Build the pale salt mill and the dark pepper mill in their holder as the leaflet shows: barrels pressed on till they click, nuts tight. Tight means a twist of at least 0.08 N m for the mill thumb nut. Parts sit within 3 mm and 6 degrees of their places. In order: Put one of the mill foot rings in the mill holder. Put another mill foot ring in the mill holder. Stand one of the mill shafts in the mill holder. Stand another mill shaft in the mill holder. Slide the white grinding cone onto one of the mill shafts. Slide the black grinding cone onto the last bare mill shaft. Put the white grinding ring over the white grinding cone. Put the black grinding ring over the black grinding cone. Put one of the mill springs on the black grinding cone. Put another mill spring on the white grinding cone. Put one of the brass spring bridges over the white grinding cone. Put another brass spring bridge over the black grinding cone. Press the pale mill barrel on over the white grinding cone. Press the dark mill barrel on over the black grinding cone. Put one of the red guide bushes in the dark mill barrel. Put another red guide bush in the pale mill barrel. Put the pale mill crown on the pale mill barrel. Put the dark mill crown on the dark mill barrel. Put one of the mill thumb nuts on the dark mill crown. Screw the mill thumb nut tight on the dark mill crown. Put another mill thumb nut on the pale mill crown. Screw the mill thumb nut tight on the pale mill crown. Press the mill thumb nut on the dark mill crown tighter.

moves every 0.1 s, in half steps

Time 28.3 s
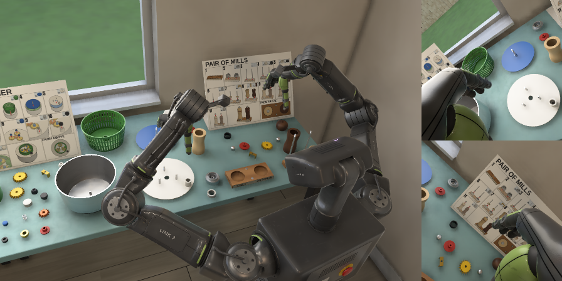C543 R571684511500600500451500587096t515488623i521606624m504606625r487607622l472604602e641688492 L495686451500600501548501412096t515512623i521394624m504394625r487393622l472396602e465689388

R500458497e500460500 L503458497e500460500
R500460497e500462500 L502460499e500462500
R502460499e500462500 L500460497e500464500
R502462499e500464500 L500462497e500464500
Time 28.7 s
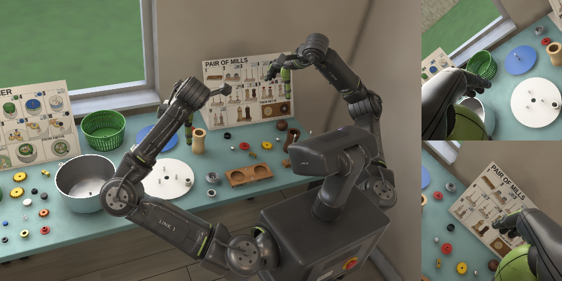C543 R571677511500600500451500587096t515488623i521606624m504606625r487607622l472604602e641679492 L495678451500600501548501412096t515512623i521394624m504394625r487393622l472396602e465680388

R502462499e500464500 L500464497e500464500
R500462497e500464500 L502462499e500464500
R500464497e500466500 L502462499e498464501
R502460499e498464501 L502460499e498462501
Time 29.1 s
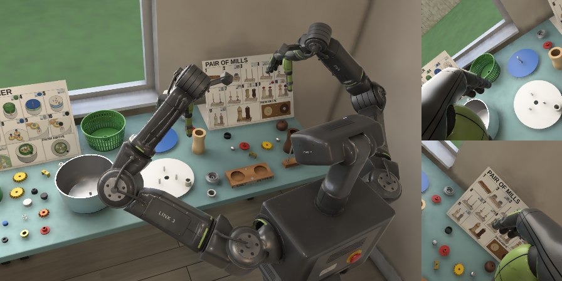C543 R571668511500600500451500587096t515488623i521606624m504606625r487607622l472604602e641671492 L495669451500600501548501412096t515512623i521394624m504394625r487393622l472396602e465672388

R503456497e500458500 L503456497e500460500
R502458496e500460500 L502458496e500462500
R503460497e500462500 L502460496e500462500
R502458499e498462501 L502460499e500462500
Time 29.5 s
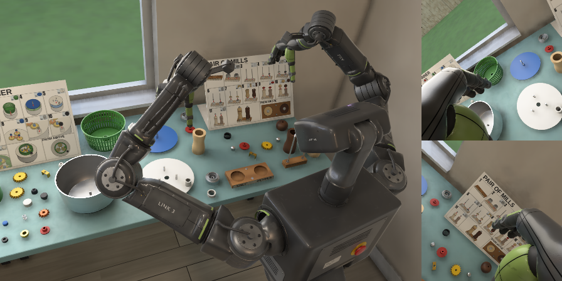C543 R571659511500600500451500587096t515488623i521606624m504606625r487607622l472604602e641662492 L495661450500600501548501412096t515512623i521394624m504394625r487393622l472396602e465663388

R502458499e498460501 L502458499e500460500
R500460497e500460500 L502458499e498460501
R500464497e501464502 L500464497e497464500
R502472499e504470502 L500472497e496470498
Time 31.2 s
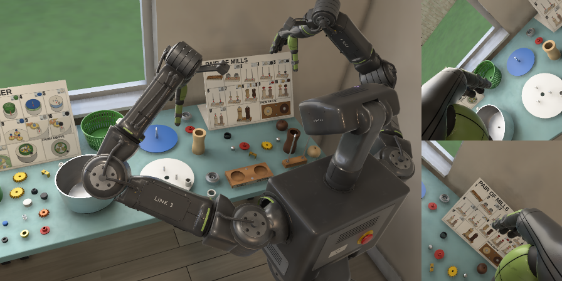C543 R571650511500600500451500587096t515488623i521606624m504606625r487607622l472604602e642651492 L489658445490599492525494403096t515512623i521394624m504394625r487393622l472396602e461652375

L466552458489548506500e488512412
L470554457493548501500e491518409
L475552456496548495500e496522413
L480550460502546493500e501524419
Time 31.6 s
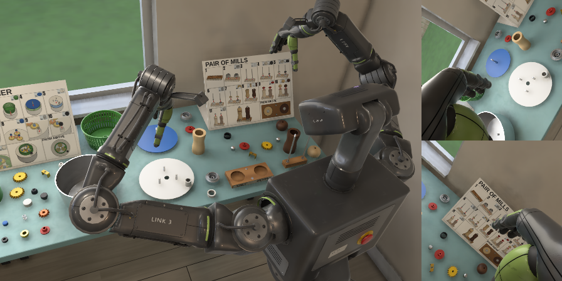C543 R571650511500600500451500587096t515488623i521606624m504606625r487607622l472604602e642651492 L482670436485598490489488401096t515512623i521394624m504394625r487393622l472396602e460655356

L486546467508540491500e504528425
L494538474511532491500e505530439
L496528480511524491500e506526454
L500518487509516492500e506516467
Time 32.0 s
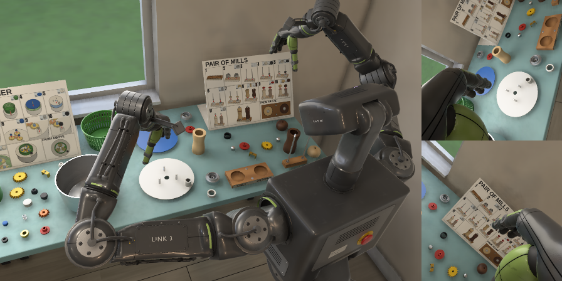C543 R571650510500600500451500587096t515488623i521606624m504606625r487607622l472604602e642651492 L480679431490600500464497407096t515512623i521394624m504394625r487393622l472396602e461661342

L502508493507508497500e503512482
Le502502493
hold
hold
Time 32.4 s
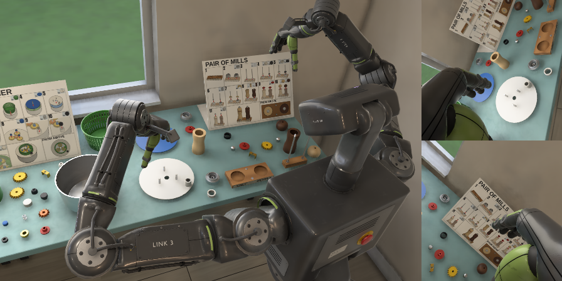C543 R571650511500600500451500587096t515488623i521606624m504606625r487607622l472604602e641651492 L480681430492600504461500408096t515512623i521394624m504394625r487393622l472396602e462662339

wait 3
L503496497
L505496496
hold
L504496499
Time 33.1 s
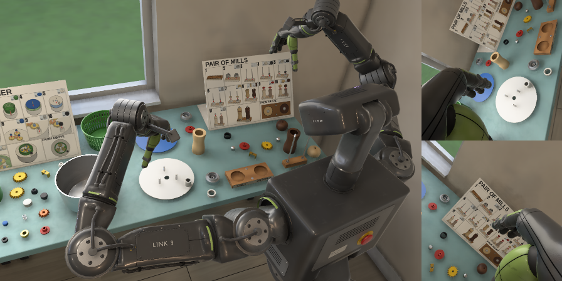C543 R571650511500600500451500587096t515488623i521606624m504606625r487607622l472604602e641651492 L480680430492600504461500408096t515512623i521394624m504394625r487393622l472396602e462663339

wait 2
R502498499
R499500496498500504500
R494502492495500507500
R490506488492500509500e504498499
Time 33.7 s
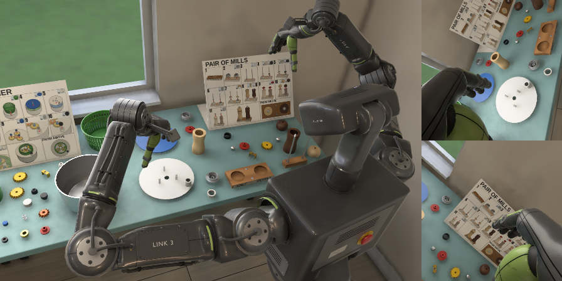C543 R570651510497600498451500587096t515488623i521606624m504606625r487607622l472604602e641652492 L480680430492600504461500408096t515512623i521394624m504394625r487393622l472396602e462662339

R485508484487500513500e507500499
R481508479483500517500e510504500
R475510472478500520500e510506500
R472510466473502524500e513506500
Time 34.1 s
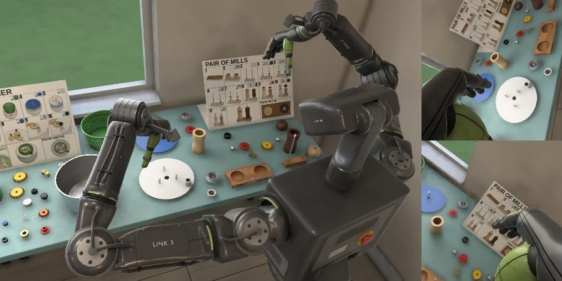C543 R566652506488599488451505587096t515488623i521606624m504606625r487607622l472604602e643652492 L480680430492600504461500408096t515512623i521394624m504394625r487393622l472396602e462662339

R470510460467504526500e516508500
R468508454461506529500e517508499
R467504447454508529500e519508498
R469496443444510530500e519508498
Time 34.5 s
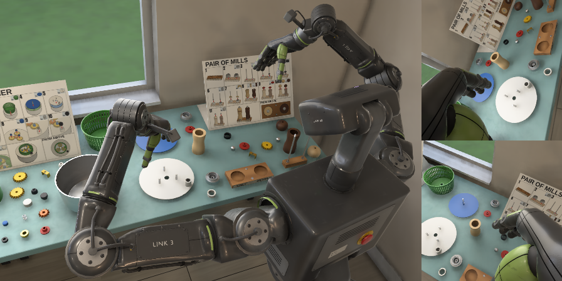C543 R556654494466585459452522585096t515488623i521606624m504606625r487607622l472604602e647654492 L480681430492600504461500408096t515512623i521394624m504394625r487393622l472396602e462662339

R469490440437514530500e517510499
R471482439429516529500e522512498
R475472440420520526500e523510497
R478462448411522523500e525512495
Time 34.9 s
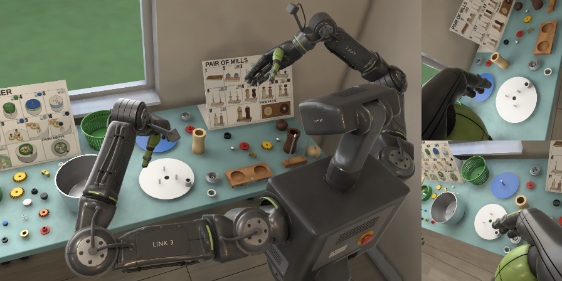C543 R549649480446545429454555570096t515488623i521606624m504606625r487607622l472604602e652656491 L480680430492600504461500408096t515512623i521394624m504394625r487393622l472396602e462662339

R483454457403524520500e525514495
R487446472395528516500e529516495
R493438488388528514500e532512492
R499430506388526514500e531508490
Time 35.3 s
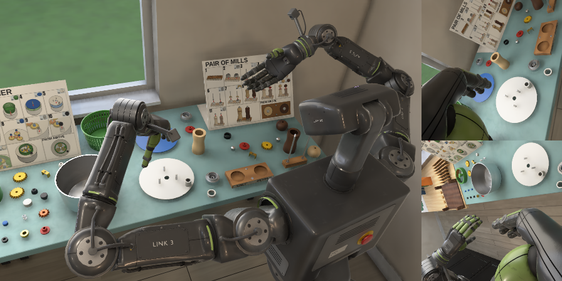C543 R545636473430481432456587521096t515488623i521606624m504606625r487607622l472604602e658658490 L480680430492600504461500408096t515512623i521394624m504394625r487393622l472396602e462662339

R507424525388526514500e534506488
R516422541386526515500e533504486
R528414557394526521500e537500483
R542412571402528525500e544494478
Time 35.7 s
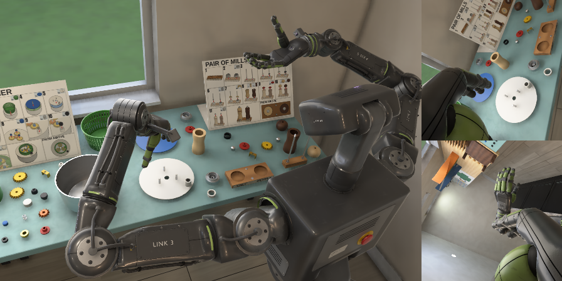C543 R547617484426435484445573459096t515488623i521606624m504606625r487607622l472604602e665659487 L480680430492600504461500408096t515512623i521394624m504394625r487393622l472396602e462662339

R555424584408532526500e545492474
R564442592408532526500e543494473
R572466596406532524500
R577494595404532521500
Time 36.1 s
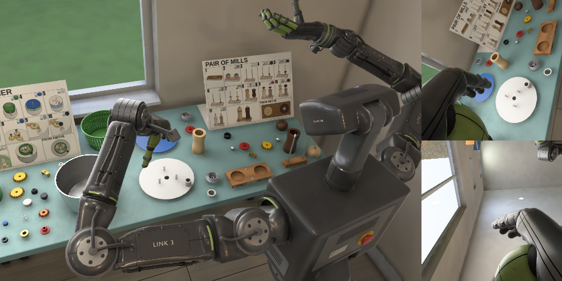C543 R560604507441436549424523439096t515488623i521606624m504606625r487607622l472604602e675657481 L480680430492600504461500408096t515512623i521394624m504394625r487393622l472396602e462662339

R577522589405532520500e539502471
R580544580406530517500e537508473
R577566564408528513500e536506471
R576584546409528512500
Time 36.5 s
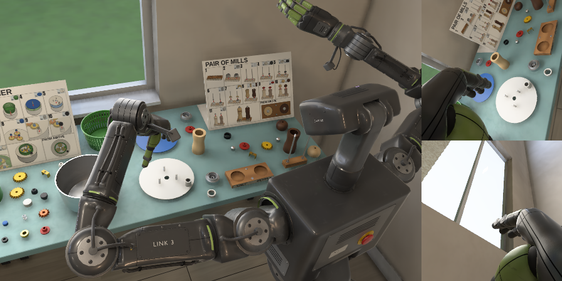C543 R577616526462483591412475459096t515488623i521606624m504606625r487607622l472604602e684658475 L480680430492600504461500408096t515512623i521394624m504394625r487393622l472396602e462662339

R573596526412528509500
R569604506414524505500
R564606487417522503500
R560604472423520500500e524508473
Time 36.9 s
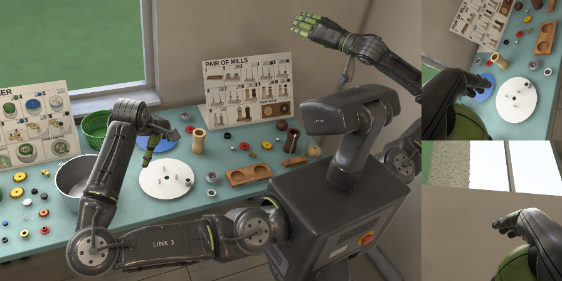C543 R593641529479543588409458499096t515488623i521606624m504606625r487607622l472604602e691661469 L480680430492600504461500408096t515512623i521394624m504394625r487393622l472396602e462662339

R553596457429518498500
R548590445432516496500
R546582439435514493500
R541570436442510492500
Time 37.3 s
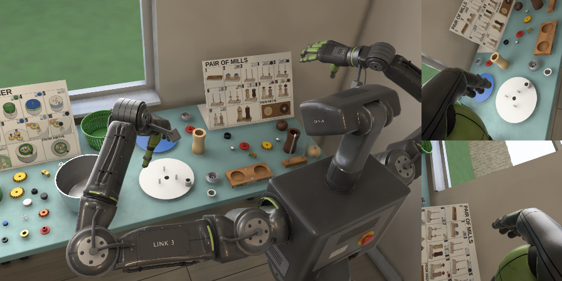C543 R604663518491581557410469529096t515488623i521606624m504606625r487607622l472604602e695664464 L481680430492600504461500408096t515512623i521394624m504394625r487393622l472396602e462662339

R535558435448508493500
R534550437454506491500
R529542440460506491500
R524532447467504494500
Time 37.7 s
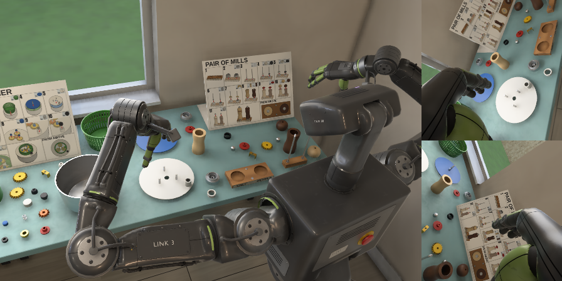C543 R612675503498596526410487542096t515488623i521606624m504606625r487607622l472604602e698667461 L481680430492600504461500408096t515512623i521394624m504394625r487393622l472396602e462662339

R522524454474502493500
R518518462479502494500
R513512472483500495500
R507506484489500496500
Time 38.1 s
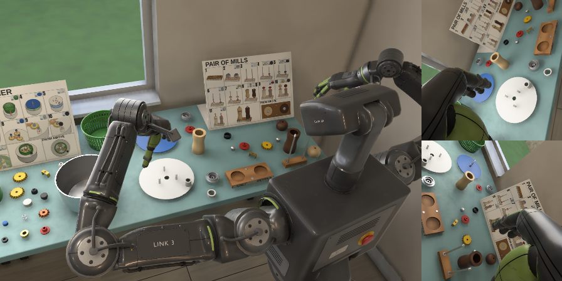C543 R616680494503599510410498544096t515488623i521606624m504606625r487607622l472604602e699669460 L481680430492600504461500408096t515512623i521394624m504394625r487393622l472396602e462662339

R504502492
hold
R500498500498500501500
R500498500
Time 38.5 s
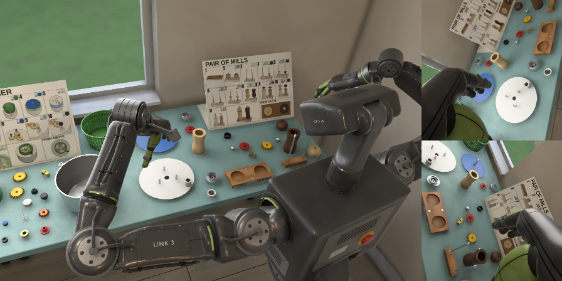C543 R616681493504600508410500544096t515488623i521606624m504606625r487607622l472604602e699669460 L481680430492600504461500408096t515512623i521394624m504394625r487393622l472396602e462662339

R502498499500500500500
Rm500499500
Ri498500500m500485500r500492501l500498501
Ri496500500m500453485r500462496l502480507
Ri495500500m501444465r502437471l505448498
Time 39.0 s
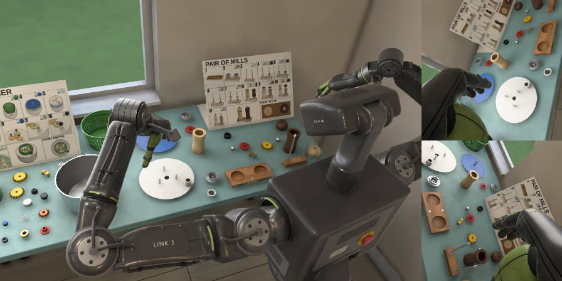C543 R617681493504600508410500544094t515488623i519606624m504588624r487595623l472600605e699669460 L481680430492600504461500408096t515512623i521394624m504394625r487393622l472396602e462662339

Ri496500500m502456453r502445450l507437471
Rm502481463r502471450l505457452
Rr501494474l503484462
Rl500501482
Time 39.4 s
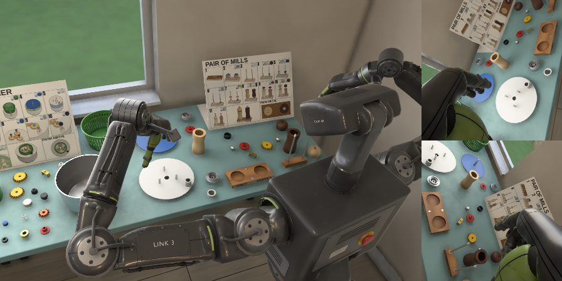C543 R617681493504600508410500544072t515488623i515605624m506544576r489540570l478538566e699669460 L481680430492600504461500408096t515512623i521394624m504394625r487393622l472396602e462662339

Rr501500498l500501495
Rm500500499l500501497 Lm500501500
Rr500500498 Li498500500m500515500r500508501l500501501
Rr500500498 Li496500500m500547485r500538496l502520507
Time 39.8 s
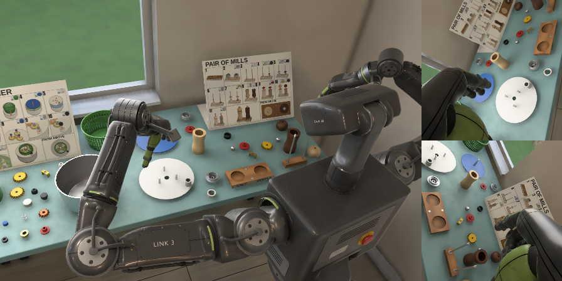C543 R617681493504600508410500544072t515488623i515605624m506544574r490540568l479539560e699669460 L481680430492600504461500408096t515512623i520394624m504402625r487398622l472397603e462662339

Li495500500m501556465r502563471l505552499
Rl500500499 Lm502544453r502555450l507563472
Li498500500m502519463r502529451l505543453
Lr501506474l502516460
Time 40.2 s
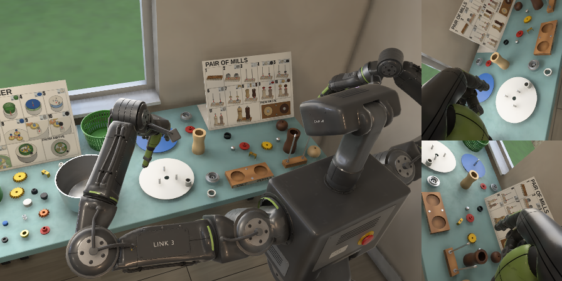C543 R617681493504600508410500544072t515488623i515605624m506544574r490540567l478539560e699669460 L481680430492600504461500408071t515512623i516396624m506456578r489460572l479462571e462662339

Ll500501483
Lm500500498r501500498l501500497
Lm500500499r500500498l501500498 B502502499
B508509497
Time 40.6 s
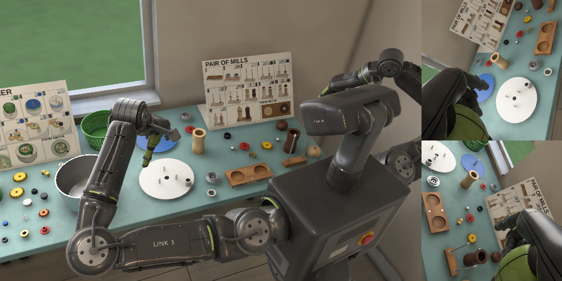C543 R617681493504600508410500544072t515488623i515605624m506544574r490540566l478539559e699669460 L480680430492600504461500408072t515512623i516395624m506456574r490460568l479462562e462662339

Lr500500498 B517518493
Lr500500498l500500498 B525527489
B532534486
B538540484
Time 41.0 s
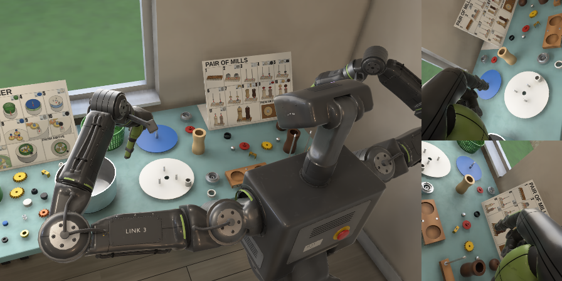C543 R603680496504600508412500548072t515488623i515605624m506544574r490540566l478539559e687669460 L465680438492600504457500410072t515512623i516395624m506456574r490460566l479462560e446663347

Ll500499500 B542543483
B544545482
B543545482
B541543482
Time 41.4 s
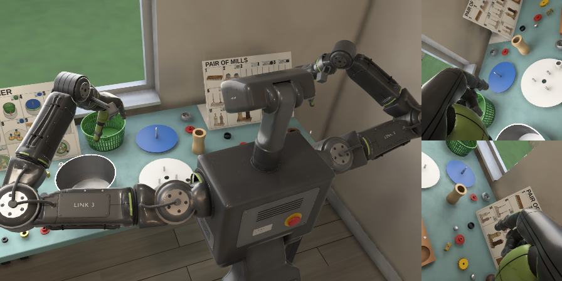C543 R583681503505600507415500552072t515488623i515605624m506544574r490540566l478539559e665669462 L442680453492600504452500412072t515512623i516395624m506456574r490460566l479461560e419662362

B537539484
B532533487
B524526490
B516517493
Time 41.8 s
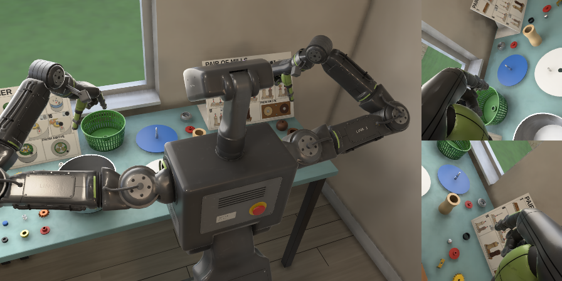C543 R569681509505600507417501555072t515488623i515605624m506544574r490540566l478539559e649669464 L426681463493600504449500414072t515512623i516395624m506456574r490460566l479461560e398662374

B507508497
hold
hold
hold
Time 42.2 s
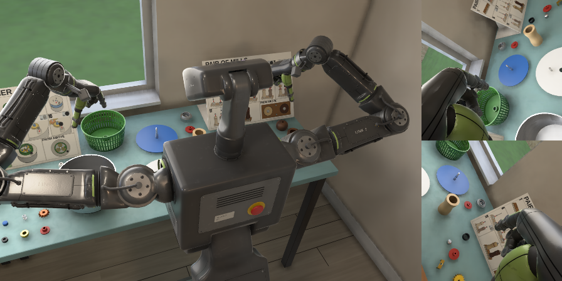C543 R570680508504600507417500556072t515488623i515605624m506544574r490540566l478539559e647669464 L427680463492600505449500414072t515512623i516395624m506456574r490460566l479461560e396662376

R494500502 L494502502
hold
hold
hold
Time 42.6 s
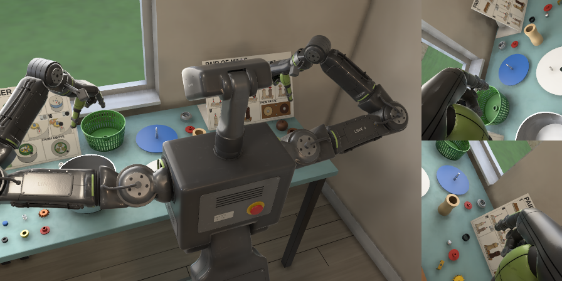C543 R569681509505600507417500556072t515488623i515605624m506544574r490540566l478539559e647669464 L426680464493600505449500414072t515512623i516395624m506456574r490460566l479461560e396662376

hold
R495510494498494501500t500503501i500494501
R484526493497484503500t500512502i500483502
R470548488494472502500t500511501
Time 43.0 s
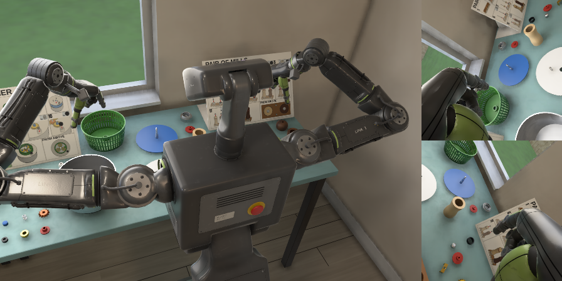C543 R566685507503600506413500549060t515494625i515594626m506544574r490540566l478539559e647669464 L426680463492600505449500414072t515512623i516395624m506456574r490460566l479461560e396662376

R456566484493460503500t500513500i500494500
R448582480491452505500t500506500i499500500
R441594478488446504500t500510501i500488500m500500499r500501498l501500499
R437598476485442504500t500503500i500497500m500499500r500501500l501500500
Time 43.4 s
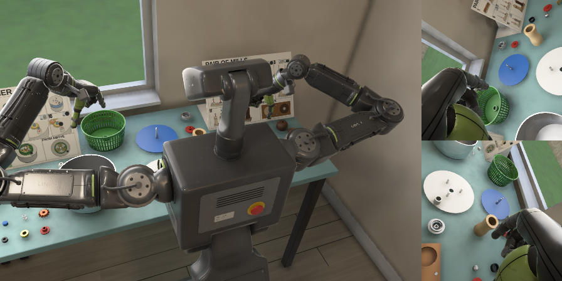C543 R556701504501600499402501519048t515504625i515589626m506544574r490540566l479539559e645670468 L426680463492600505449500414072t515512623i516395624m506456574r490460566l479461560e396662376

R434598476486442501500t500517499i501486500m500500499r500500499l500500499
R434600476487442500500t500498499i500505499m500500501r500500501l500500501e442490581
R434600476487442500500e431500587
R436596478486444499500e414514590
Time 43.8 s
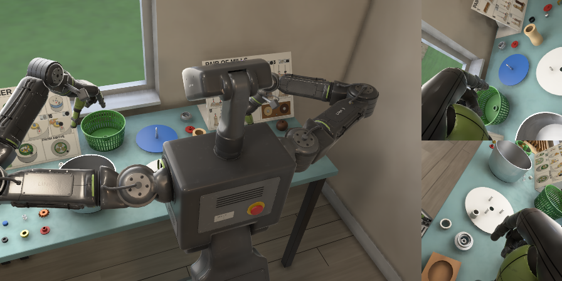C543 R540726497505599488405501469043t515507624i515587625m506544575r490540566l479539560e632668485 L426680464492600505449500414072t515512623i516395624m506456574r490460566l479461560e396662376

R436598475487444497500i500503500e400526589
R436598475489444496500t500499500e387536583
R437594473491444495500
R448582477492452493500
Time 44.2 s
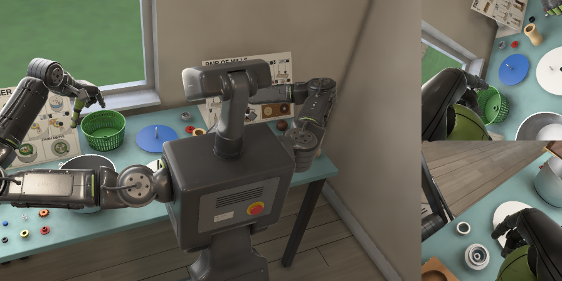C543 R526747492515597483426500433046t515505624i515588625m506544575r490540566l479539560e607676502 L426681464492600505449500414072t515512623i516395624m506456574r490460566l479461560e396663376

R459566481493464495500
R474546487497478497500
R488528494500488500500
R497512500500494500500
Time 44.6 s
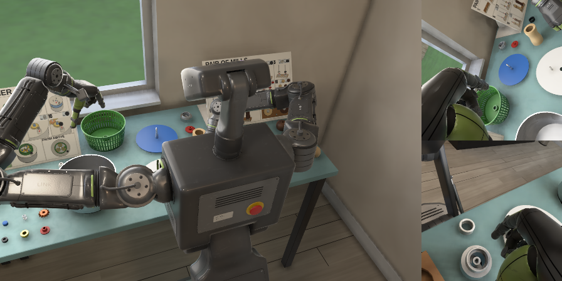C543 R521756490520597484436500423046t515505624i515588625m506544575r490540566l479539560e593683507 L425680463493600505449500414072t515512623i516395624m506456574r490460566l479461560e396663376

R502502499
hold
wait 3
R504498499
R504496499
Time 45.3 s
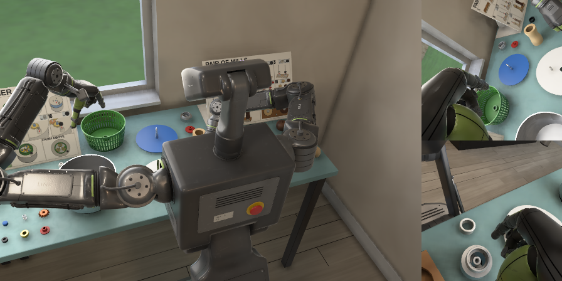C543 R521756490521597484437500422046t515505624i515588625m506544575r490540566l479539560e593684507 L426680463493600505449500414072t515512623i516395624m506456574r490460566l479461560e396663376

hold
hold
hold
R502512490
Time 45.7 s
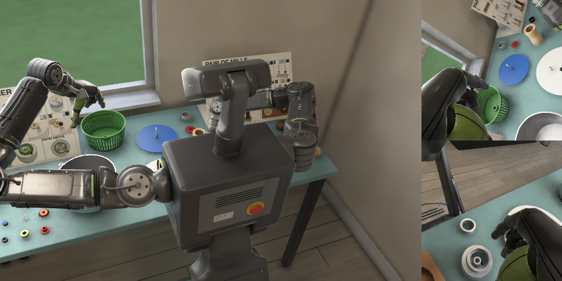C543 R521756490520597484437500422046t515505624i515588625m506544575r490540566l479539560e593684507 L426680463493600505449500414072t515512623i516395624m506456574r490460566l479461560e396663376

R505528483e499510498
R505538483e496516498
R503540487t500501500i500499500e492516499
R502534493t500506500i500494500m500500499r500500499l500500499
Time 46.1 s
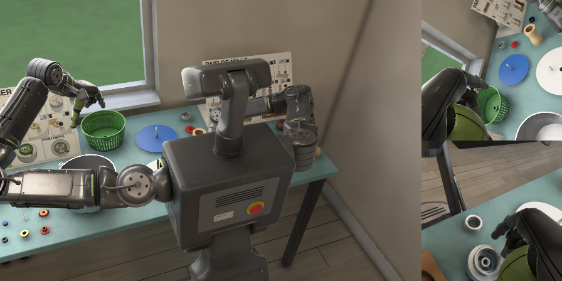C543 R522764487521596484437500422046t515505624i515588625m506544575r490540566l479539560e592687506 L426680463493600505449500414072t515512623i516395624m506456574r490460566l479461560e396662376

R502522499t500503500i500497500l500499500
Rt500507500i500493500l500500499
Rt500499500i500501500l500500501
R503498500t500504500i500495500r500500501
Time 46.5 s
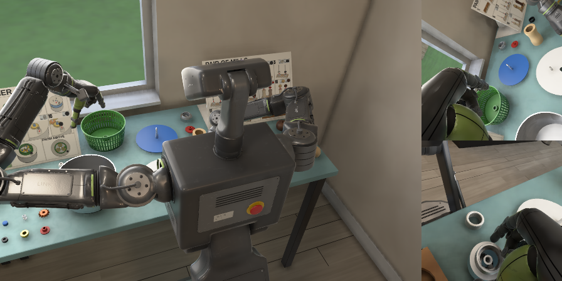C543 R522767487521596484437500422037t515511624i515582625m506544574r490540566l479539559e591689506 L426680463493600505449500414072t515512623i516395624m506456574r490460566l479461560e396662376

Rt500504500i500495500
Ri500495500
Rt500504500i500495500l500500499
Rt500502500i500497500
Rt500508499i500491499m500500498r500500498l500500498
Rt501515498i502485498m500500497r500500497l501500497
Rt501517498i502483497m500500497
